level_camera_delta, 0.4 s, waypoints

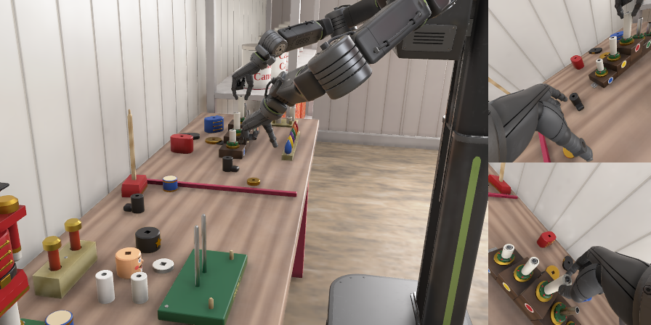R -4 344 1588, -3 100 0, -100 -3 2, 8, tips 13 25 104, 13 55 105, 6 37 56, -8 35 50, -18 34 45. L 43 404 1272, 11 96 25, 93 -2 -36, 61, tips 13 10 103, 12 -89 104, 5 -36 62, -8 -34 56, -18 -33 50. Base. Camera 507, 0 34 94, 100 -1 0

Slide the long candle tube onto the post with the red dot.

R505489507500501500505t500497500i500504500m500500500r500499500l500500500 L500500500500500500501t500500500i500500500m500500500r500500499l500499499 B500500500
